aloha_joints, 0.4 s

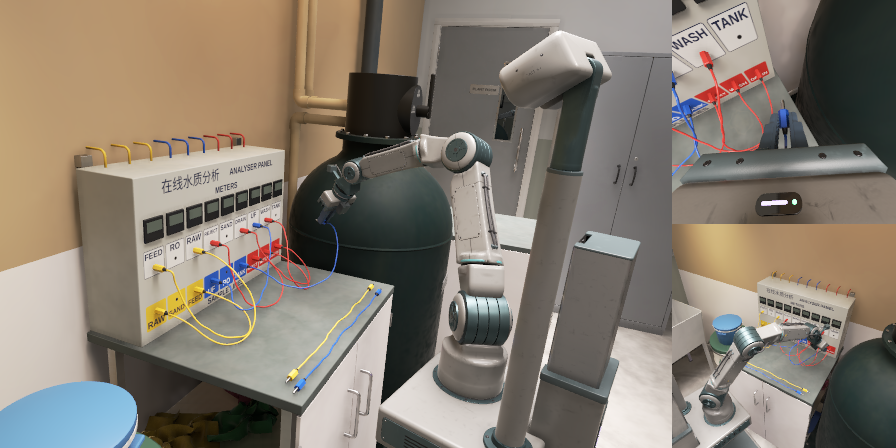R joints 53 26 44 93 -25 33 9, 664 -194 202, 58 -10 -81, -16 -99 1, 14. Torso joints 445. Base. Camera -225 942 605, 57 -77 -28, -79 -61 7
[0.919, 0.454, 0.776, 1.626, -0.445, 0.574, 0.158, 0.12, 0.445, 0.000, 0.000, 0.000]

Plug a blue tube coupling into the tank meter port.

[0.950, 0.663, 0.946, 1.411, -0.416, 0.670, -0.203, 0.00, 0.445, 0.000, 0.000, 0.001]
